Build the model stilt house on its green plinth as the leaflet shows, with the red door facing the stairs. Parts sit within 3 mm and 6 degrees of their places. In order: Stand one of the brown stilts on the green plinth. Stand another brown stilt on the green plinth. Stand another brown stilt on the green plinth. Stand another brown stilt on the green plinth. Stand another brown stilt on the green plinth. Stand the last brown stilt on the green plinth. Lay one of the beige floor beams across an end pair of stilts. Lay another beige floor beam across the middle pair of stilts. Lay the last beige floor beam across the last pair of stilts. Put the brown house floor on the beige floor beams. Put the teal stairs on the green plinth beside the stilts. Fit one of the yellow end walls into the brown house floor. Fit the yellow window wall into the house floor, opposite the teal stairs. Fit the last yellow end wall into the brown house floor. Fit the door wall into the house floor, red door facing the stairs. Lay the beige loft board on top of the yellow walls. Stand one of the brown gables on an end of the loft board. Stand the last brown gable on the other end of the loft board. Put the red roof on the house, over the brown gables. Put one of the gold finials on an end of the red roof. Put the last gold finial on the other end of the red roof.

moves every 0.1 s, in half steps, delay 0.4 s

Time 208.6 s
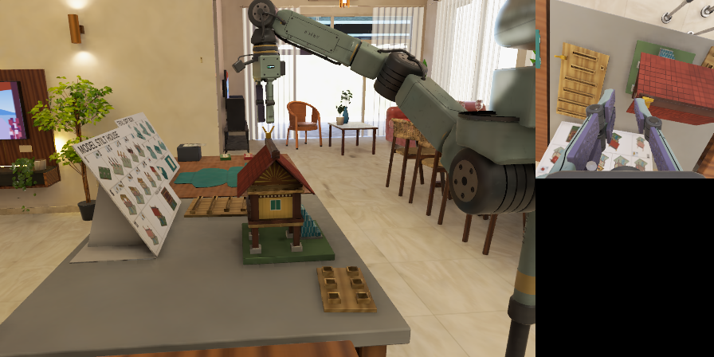C514 R501519507502600500531499405026e577496482

R500560554503464498500
R500560554503464498500
R500562554503464498500
R498564555503464498500
R498564555503464498500
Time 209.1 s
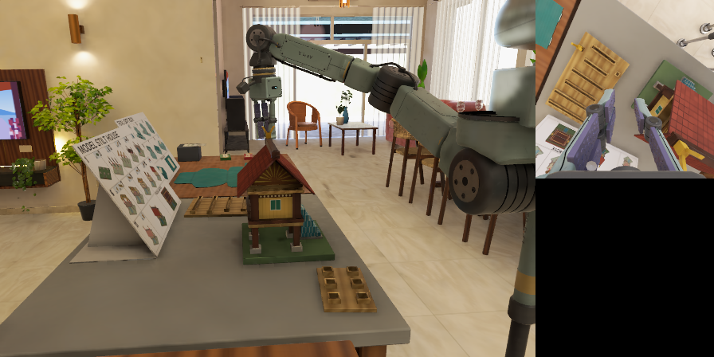C514 R501532522505600503561500421026e575504485

R499566557503462498500
R498564555504462500500
R500560554504464500500
R499556552504464500500
R498556555504464500500
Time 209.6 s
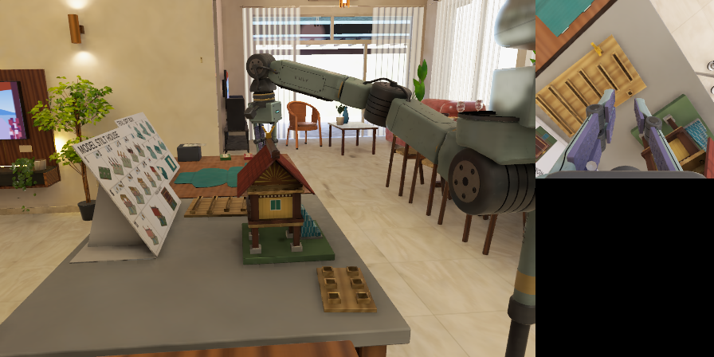C514 R501549536505600507584499445026e572512487

R498552555504462500500
R500546554504464500500
R498534543503470501500
R499528533503478501500
R497514518503488501500
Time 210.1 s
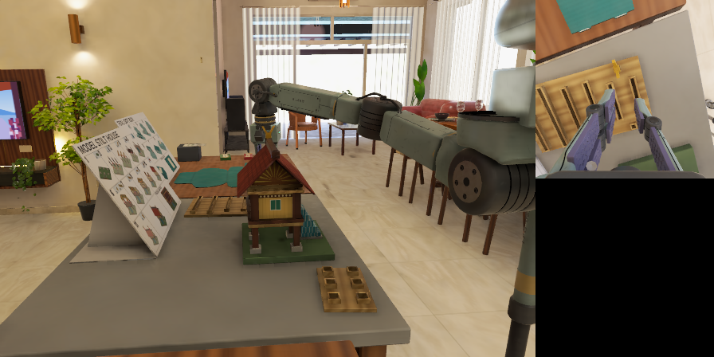C514 R501565551503599511597500476026e568520488

R499504505
hold
hold
R499524503
R499544505
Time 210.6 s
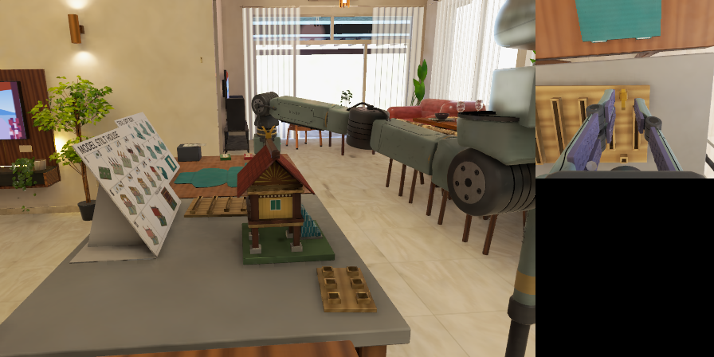C514 R500574561500599513600500500026e561525487

R498550504
R498538501501498502500
R500522500
R501506502500500500500
hold
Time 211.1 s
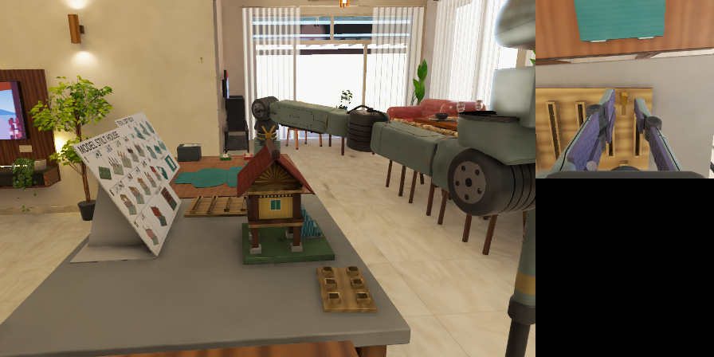C514 R500579562500599514600500500026e561527487

R500500500500500500480
hold
hold
hold
hold
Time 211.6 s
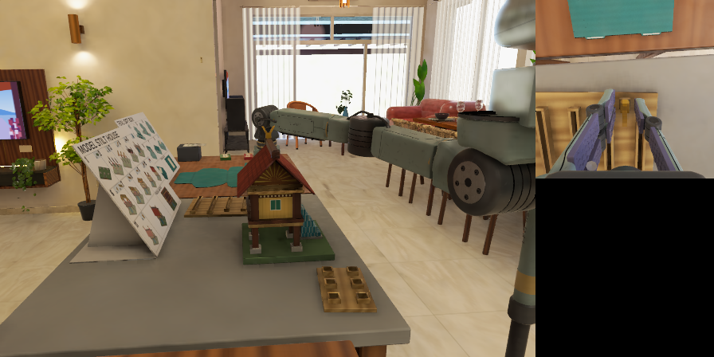C514 R500584562500599514600500500026e562530488

hold
hold
hold
hold
hold
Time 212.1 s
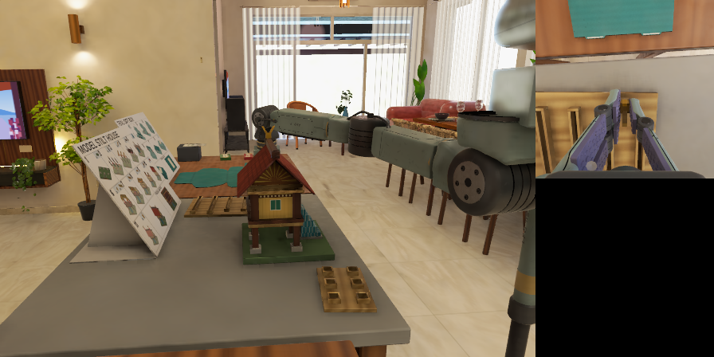C514 R500584562500599514600500500011e562530488

R500472500
R499442498
R496412486500504500500
R490400471500510500500
R483406447500520500500
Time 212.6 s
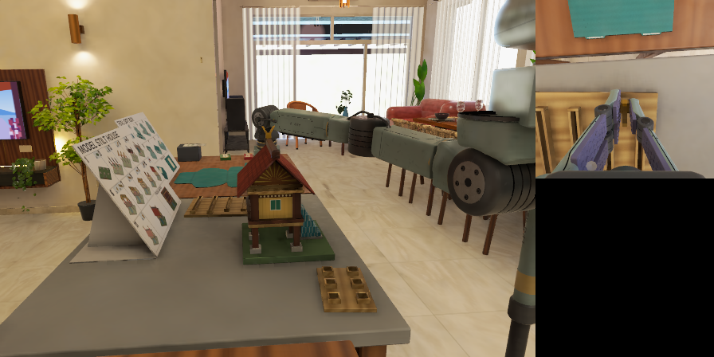C514 R500584562500599514600500500011e562530488

R474420425499530498500
R470440411497536499500
R466450399498538501500
R467458398498540501500
R467458394497542499500
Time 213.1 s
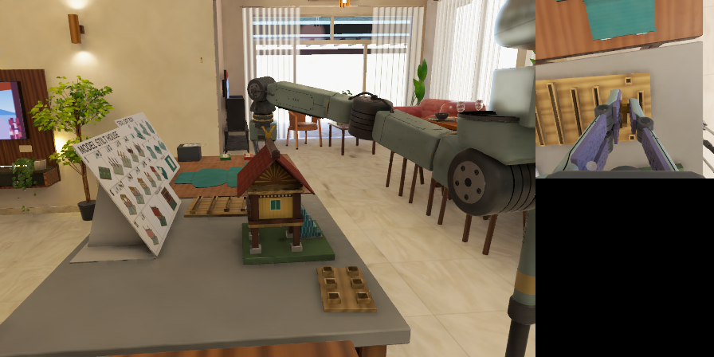C514 R497560554501599515599501490011e563519486

R471460394497540499500
R477460391497540499500
R487458393499540498500
R494458392500540500500e498480492
R503458391498540501500
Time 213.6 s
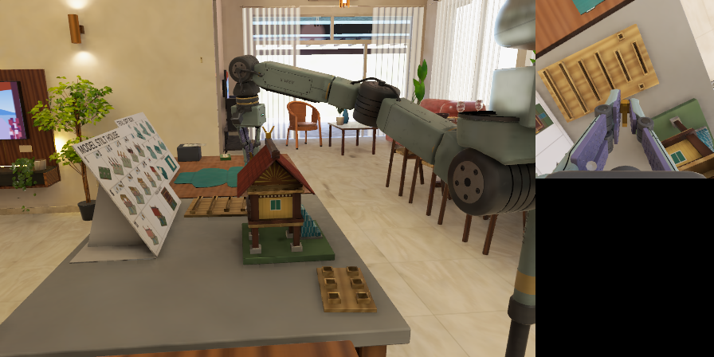C514 R488547527506599513589501455011e565511485

R512460391497542499500
R520458393497542499500
R526458391497540499500
R533458396497540499500
R539460398497542499500
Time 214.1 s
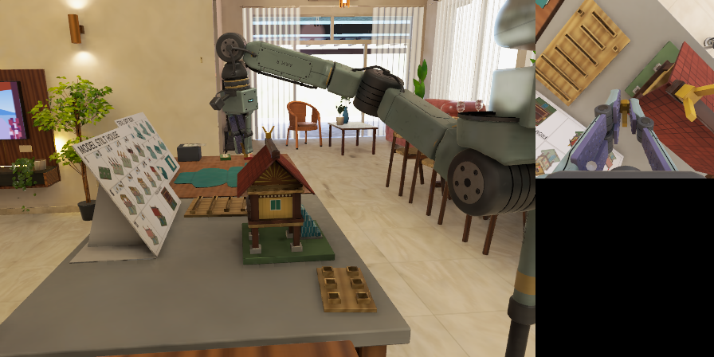C514 R486536499510599511568501427011e566504483

R543466400497542499500
R544472399497540499500
R542480407497538499500
R539488416497534499500e527466486
R526496438497526499500
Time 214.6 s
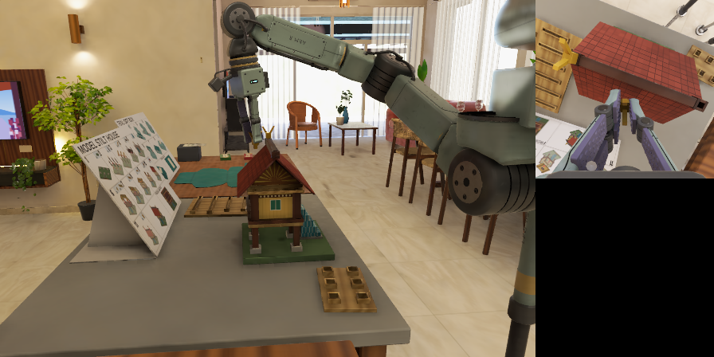C514 R494525471513599506536501407011e570496480

R515500463497516499500
R506502483497508499500
R503502493
hold
hold
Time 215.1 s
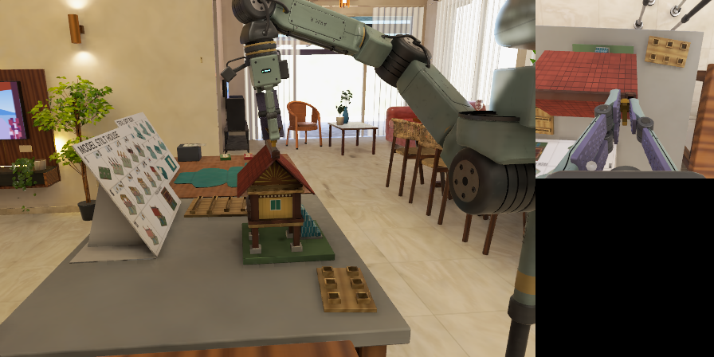C514 R503522450514599502509501400011e576488477

R499508503
R499514503500502500500
R499518503
R500518500
R500512500
hold
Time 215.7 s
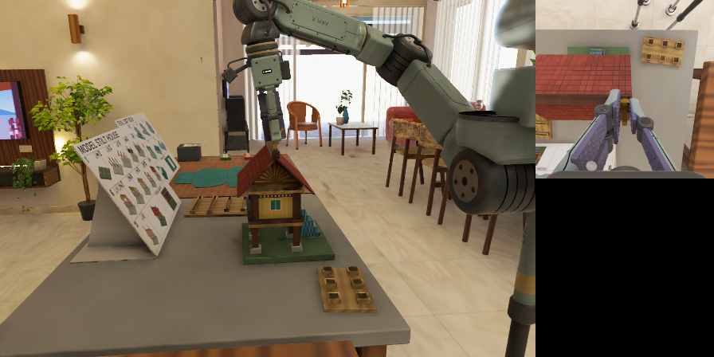C514 R504522449514599501507500400011e577487477

hold
hold
hold
hold
R500502500500500500515
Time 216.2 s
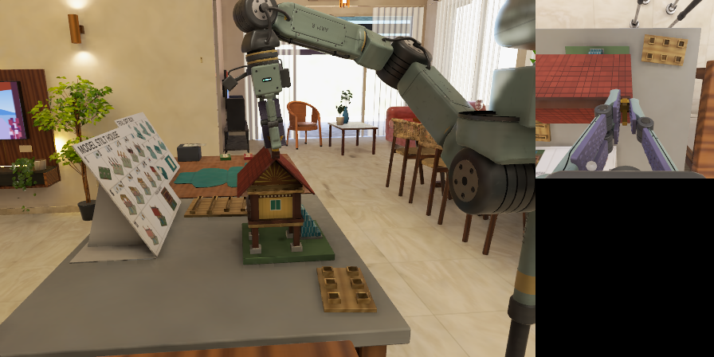C514 R504526449514599501506500400011e577489478

hold
hold
hold
hold
hold
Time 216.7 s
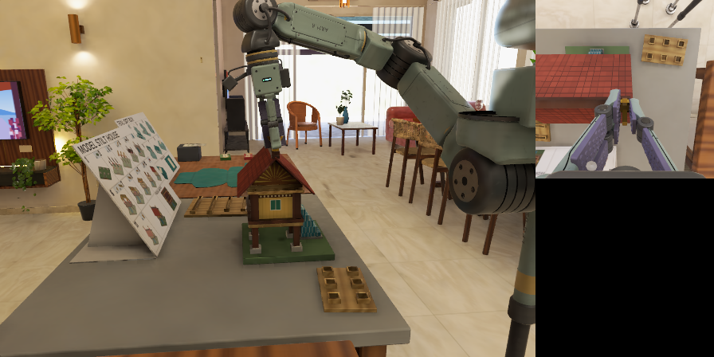C514 R504526449514599501506500400011e577489478

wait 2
R500482500
R500466500
R501456497
R502458492500500500519
R508464474e488498496
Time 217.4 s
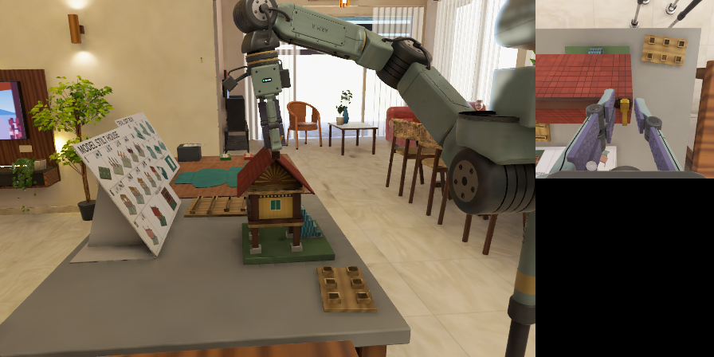C514 R504526449514599501506500400026e577489478

R517474455e488504500
R524484432
R530492414
R532498406e493486488
R534502405e481496492
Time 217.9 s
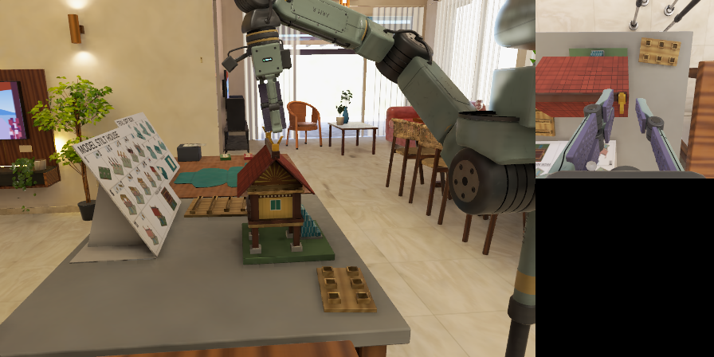C514 R505516447514599501506500400033e576486475

R531504412e477500493
R528506423e474500492
R518506445e481500495
R512506465e486502497
R505504485
